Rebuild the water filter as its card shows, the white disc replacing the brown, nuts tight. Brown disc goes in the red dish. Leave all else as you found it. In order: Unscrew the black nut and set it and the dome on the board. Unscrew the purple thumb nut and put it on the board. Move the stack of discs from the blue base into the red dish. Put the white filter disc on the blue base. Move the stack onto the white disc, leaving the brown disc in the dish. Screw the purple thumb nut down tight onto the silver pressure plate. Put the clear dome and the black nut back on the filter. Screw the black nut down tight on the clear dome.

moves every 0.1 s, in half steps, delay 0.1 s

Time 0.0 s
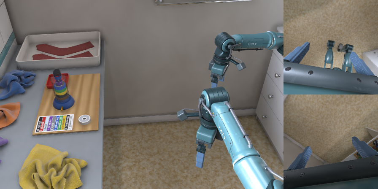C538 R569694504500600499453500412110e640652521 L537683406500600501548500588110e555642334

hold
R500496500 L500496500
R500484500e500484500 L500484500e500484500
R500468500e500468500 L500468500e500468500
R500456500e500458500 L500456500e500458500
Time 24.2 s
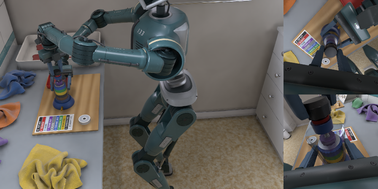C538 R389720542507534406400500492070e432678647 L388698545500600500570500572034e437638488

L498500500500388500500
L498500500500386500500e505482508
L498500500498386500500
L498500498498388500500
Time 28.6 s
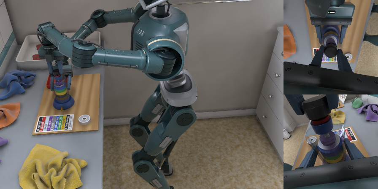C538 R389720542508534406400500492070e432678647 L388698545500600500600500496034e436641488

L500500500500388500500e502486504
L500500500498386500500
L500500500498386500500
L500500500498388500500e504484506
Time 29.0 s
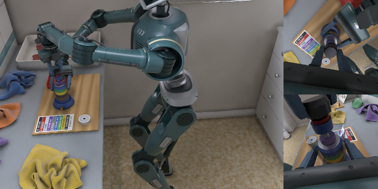C538 R389720542508534406400500492070e432678647 L388698545500600500570500571034e436638488

L500500500498388502500
L500500500498386500500e505482508
L500500500498388500500
L500500500498388500500e505482510
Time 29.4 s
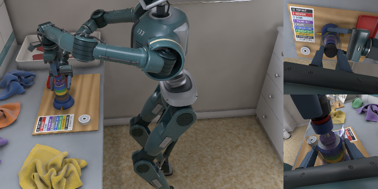C538 R389720542508534406400500492070e432678647 L388698545500600501496499600034e437635489

L500500500498386500500
L500500500498386500500e505480512
L500500500498388500500
L500500500498388500500e505480516
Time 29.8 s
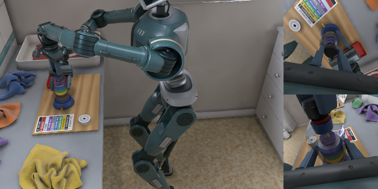C538 R389720542508534406400500492070e432678647 L388698545500600501424499565034e438631490

L500500500500386498500
L498500500500386500500
L498500500500394500500e507480513
L500496500500434500500
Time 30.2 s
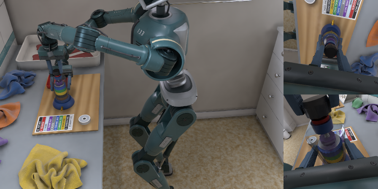C538 R389720542508534406400500492070e432678647 L388698545500600500401500489034e439628493

L500492500500474500500
hold
hold
hold
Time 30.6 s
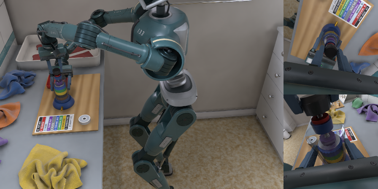C538 R389720542508534406400500492070e432678647 L388697545500600500405500469034e440625494

L502486500500510500500
L510474501500518500500
L530476501500526500500
L550488504500532500500
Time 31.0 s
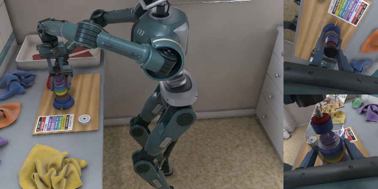C538 R389720542508534406400500492070e432678647 L390693546500600500403500477034e441624494

L565496507500536500500
L571500508500536500500e518478476
L571502508500536498500e518480478
R500498500 L569504506500538498500e514484481
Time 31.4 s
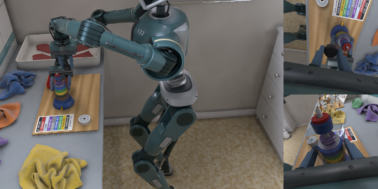C538 R389720542508534406400500492070e432678647 L403692547499600500400499503034e445620488

R500490500 L563510507500538498500
R500476500 L559518507500536498500
R498460500 L549528506500536500500
R498444500 L540536503500538500500
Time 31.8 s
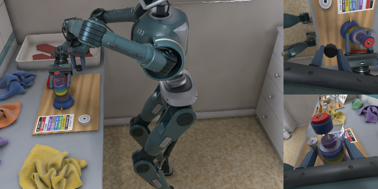C538 R389717542508534406400500492070e431676648 L416695548500600500405500530034e447618484

R500428500 L532544503502538498500
R500416500 L526550502502538498500
R500410500 L518560500500538500500e484526505
R500408500 L510566501500536500500e483528509
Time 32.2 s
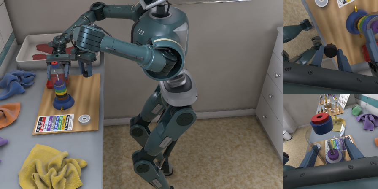C538 R389702542507535406400500492070e431668650 L423705549500600500417500556034e445622483

R500412502498500500500 L506572501500536500500
R498420502 L504572500500536500500
R501434508e507456509 L504574500500538500500
R502450520e509466515 L504574500500536500500
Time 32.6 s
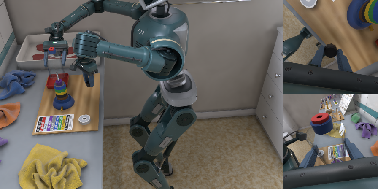C538 R389684543507534406400500492070e431658652 L424720549500600500435500576034e440629485

R501470540 L504574500500530500500
R503486558 L502572500502522502500
R506498576 L500566500
R509506586 L500552500500502500500
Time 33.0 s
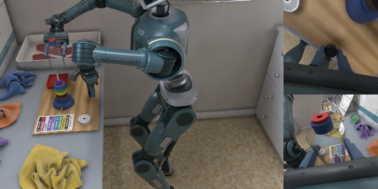C538 R390678552507534406400500492070e435653658 L424736549500600500451500587034e436639487

R519518583 L500536500
R528532572 L500524500e497508510
R541548555e544516548 L500512500
R552562542 L500504500500502500518
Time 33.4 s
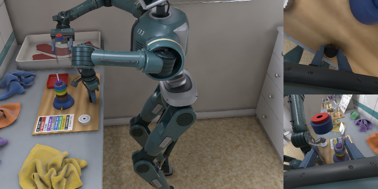C538 R394683569507534406400500492070e444657670 L424743549500600500451500587034e435644489

R557572531
R560578527
R562580525
R560580525 L502496500
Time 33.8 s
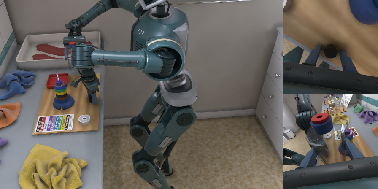C538 R407699575507534406400500492070e452662678 L424744549500600500452500588052e435644490

R552578522 L500486500
R542576517e519522510 L500470500
R527574510 L500448500
R512568505 L500432500
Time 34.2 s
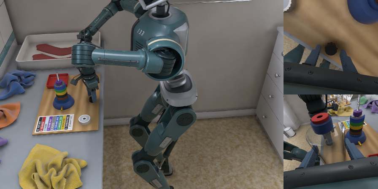C538 R417715579507533406400500492070e459668682 L424739549500600500452500588052e435642489

R504556502 L498416500
R500542500502500500500 L500408500e523446482
R500530500 L500410500
R500522500 L500422500
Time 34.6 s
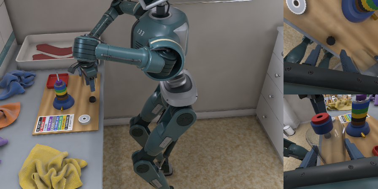C538 R417726580507534406400500492070e458674681 L424721549500600500452500588052e439633485

R500512500 L500442500500498500500
L500462500
L498482500
hold
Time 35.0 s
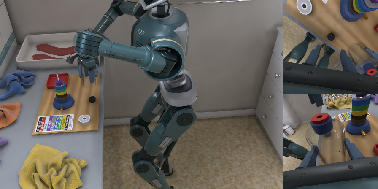C538 R417728580507534406400500492070e458675680 L425710549500600500451500587052e442627482

hold
L500500500
R500506500500500500520 L500500500500504500500
L500494500500516500500
L500486500500530500500
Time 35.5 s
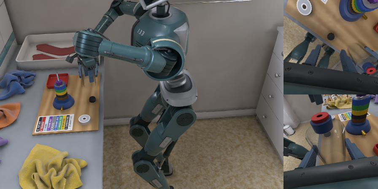C538 R418729580507534406400500492077e458675680 L424710549500600500453500588052e443626482

L500474500500552500500
R500498502 L500466500500574500500e503498492
R497494516 L496462500500590500500e503500492
R497488534 L492460501500600500500e501504490
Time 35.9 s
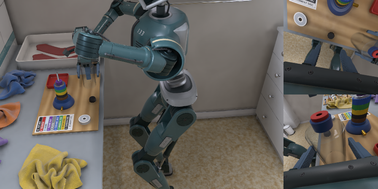C538 R418729580508534406400500492090e458675680 L424704549500600500495500600052e443627480

R495480557 L488464499500606498500e497512490
R492474569 L484468499500606500504e495514492
R479476562 L478474500500606500500e494518497
R464482543 L474480498500606500500e494518497
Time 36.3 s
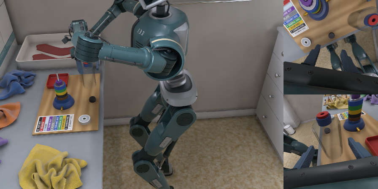C538 R416724592507534406400500492090e463671684 L422696549500600500565500576056e443629478

R437490517498500500500 L468486497500606500500e492520499
R415496495496500500500 L461490495500606500500e490522501
R404500480494500499500 L457496496500606500500e489524507
R405502468494500499492 L453500496500608500500e489526507
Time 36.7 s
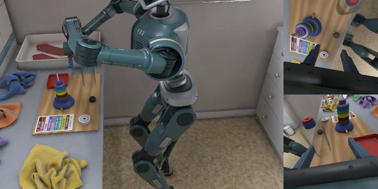C538 R402722595507532406400500492090e458672681 L414693548500600500600500509056e441633478

R427504444494500501500 L451502496500608500500e489526509
R451506420496500500493 L451502496502606500500e489524511
R477506400496502500500 L451504494500606500500e489522513
R495506390496502500500 L451504494500606500500e489520515
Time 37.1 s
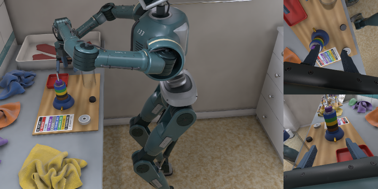C538 R387723582508528404400500491078e445677668 L404694547500600500577500437056e439638480

R503508393494502501500 L451504496500606500500e490518519
R504508403 L451502496502606500500e491518517
R502506426496500500500 L455502496500598502500e492516519
R502504450 L462502497500586502500e493514517
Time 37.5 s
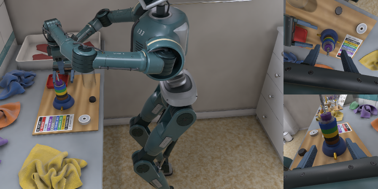C538 R388724560508525403400500492078e438681658 L394694546501600500512500401056e436642484

R500502476 L470502499500566500500e495510514
L480500498500544500500e497504510
R500500500 L490500499500522500500e500500504
hold
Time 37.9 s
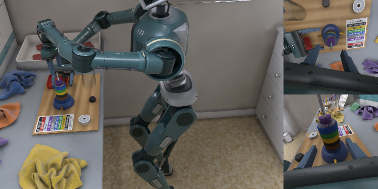C538 R388725555508524403400500492078e436683653 L388695545500600500470500405056e435645487

L500500500
hold
R500500498 L500504500
R501504488 L500518500
R502508474 L502536500
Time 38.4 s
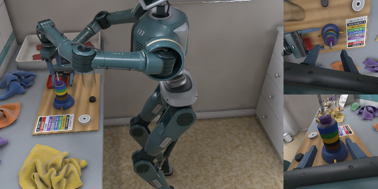C538 R388725555508524403400500492078e436683653 L388695545500600500469500405056e435645487

R502510458 L502558498
R504512448 L500572498
R504512453 L502566500
R503508468500500500492 L502546500500502500492
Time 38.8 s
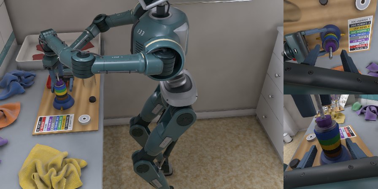C538 R388727546508524403400500492078e434685648 L388708545500600500469500405056e434650486

R503504484 L500524500
R499502492500502500492 L500510500500500502500
L500502502500498502492
R500500500500500500492 L500500500500500500500
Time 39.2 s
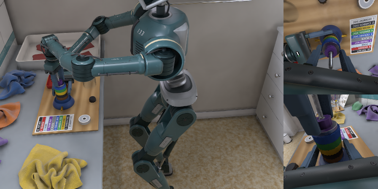C538 R389728543507524403400500493065e434686645 L388712545500600500469500405044e434654486

L500498500500500500492
R500500500500500500492 L500500500500492500500
L500500500500456500492e500490502
L500500500500416500500
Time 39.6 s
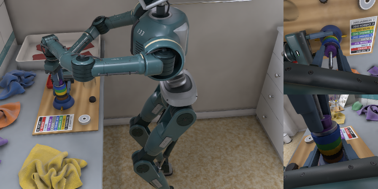C538 R389728543507524403400500492055e434686645 L388712545500600500474500403031e434654486

L500498500500394500500
R500500500500500500492 L500498500500390500500e500496500
L500498500500388500492
L500498498500388500500e498490504
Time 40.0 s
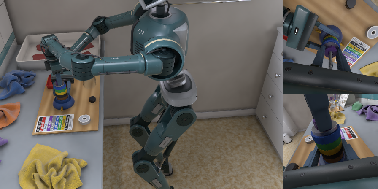C538 R389728543507524403400500492055e434686645 L388712545500600500547500412030e434653486

L500498498498390500500
L500498498498390500500
L500498498498390500500e502492500
L502498496498390500500
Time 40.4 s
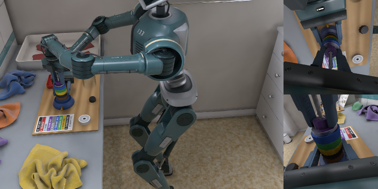C538 R389728543507524403400500492055e434686645 L388712545500600501596500473030e434652486

L502498496498388500500e502486500
L502500496498390500500
L502500498498390498500
L504500498498390498500e500492504
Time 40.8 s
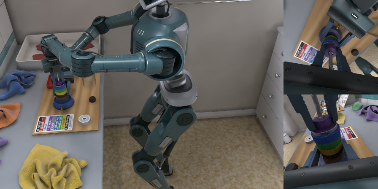C538 R388728543507524403400499492055e433686645 L388712545499600501586500550030e434650486

R502500500 L504500498498390498500
L504498500498390498500e502486504
L506500499498390498500
L504498500498390498500
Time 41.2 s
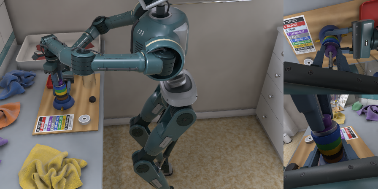C538 R389728543507524403400500492055e434686645 L388712545499600500524500597030e435648487

L504500502500390498500e501486506
L504500502500388498500
L504500502500390498500
L504500504500390498500e502486506
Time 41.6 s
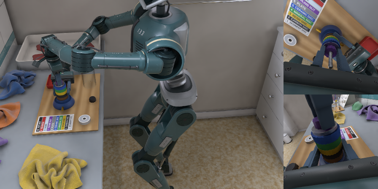C538 R389728543507524403400500492055e434686645 L388712545499600500446499584030e435645487

L502500504500390498500
L502500504500390498500
L502500504500390500500
L502500504500396500500e499488510
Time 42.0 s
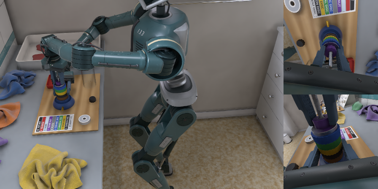C538 R389728543507524403400500492055e434687645 L388712544500600500402500520030e435643488

L500500504500434498500
hold
L500500504
hold
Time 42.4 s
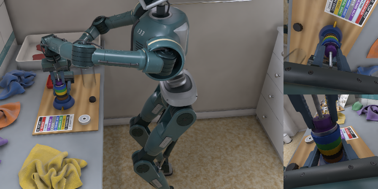C538 R389728543507524403400500492055e434686645 L388712545500600500402500480030e435641489

L500500504500508500511
L500500504500546500500
L500500502500588498500e498512498
L500500498500610498500
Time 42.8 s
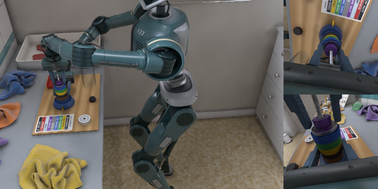C538 R389728543507524403400500492055e434686645 L388712545500600500400500502041e435642489

L500500500502614500500e498510496
L500502500502614500500
L500500500500614500500
L500500500500614500500e498510498
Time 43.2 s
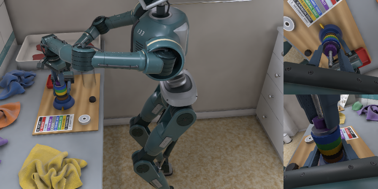C538 R389728543507524403400500492055e434686645 L388712545500600500434500575041e435645487

L500500500500614500500
L500500500500614500500
L500500500500614498500e498506502
L500500500500612500500
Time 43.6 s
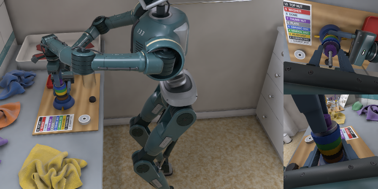C538 R389728543507524403400500492055e434686645 L388712545500600500511500599041e435647487

L500500500500612500500
L500502500500614500500
L500500500500614500500e500506498
L500500500500612500500
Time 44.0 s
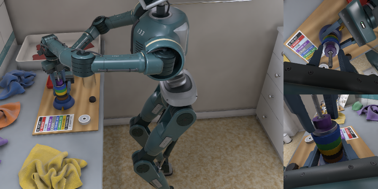C538 R389728543507524403400500492055e434686645 L388712545500600500580500560041e434649486

L500500500500614500500
L500500500500614500500e500506498
L500500500500612500500
L500500500500614500500
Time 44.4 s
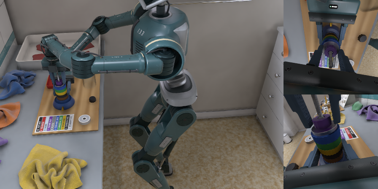C538 R389728543507524403400500492055e434686645 L388712545500600500598500481041e434651486

L500500500500614498500e502504498
L500500500500614500500
L500500502500614500500
L500500500500612500500e498504502
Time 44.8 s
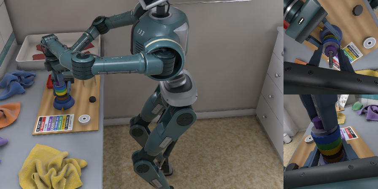C538 R389728543507524403400500492055e434686645 L388712545500600500552500415041e434652486

L500500500500612500500
L500500500502614500500
L500502500500606498460e500506500
L498500500500560500500
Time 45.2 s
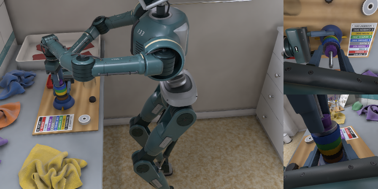C538 R389728543507524403400500492055e434687645 L388712545500600500474500404041e434654485

L500500500500506500500
L500500500500450500500
L500500500500410500500e500490502
L500500500500392500500
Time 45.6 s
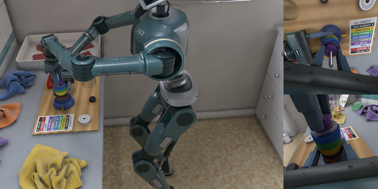C538 R389728543507524403400500492055e434686645 L388712545500600500481500402030e434654486

L500500500500386500500
L500500500500386500500
L500500500500386500500e500494500
L500500500498388500500
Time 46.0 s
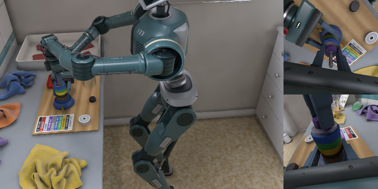C538 R389728543507524403400500492055e434686645 L388712545500600500558500419030e434653486

L500500500498388500500e502486502
L500500500498388500500
L500500500498388500500
L500500500500386500500
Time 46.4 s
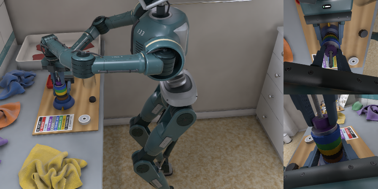C538 R389728543507524403400500492055e434687645 L388712545500600500599500487030e434651486

L500500500500386500500e500490502
L500500500500388500500
L500500500500388500500
L500500500498386500500e501488506
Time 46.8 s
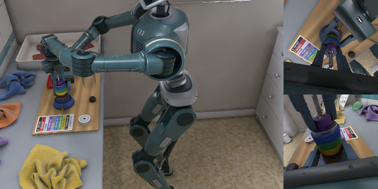C538 R389728543507524403400500492055e434686645 L388712545500600500577500564030e434649486

L500500500498388500500
L500500500500388500500
L500500500500388500500e500490504
L500500500498388500500
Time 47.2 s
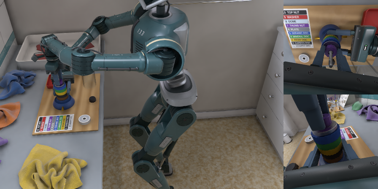C538 R389728543507524403400500492055e434686645 L388712545500600500506500600030e435648486

L500500500498386500500
L500500500498386500500e502486504
L500500500498388500500
L500500500498388500500
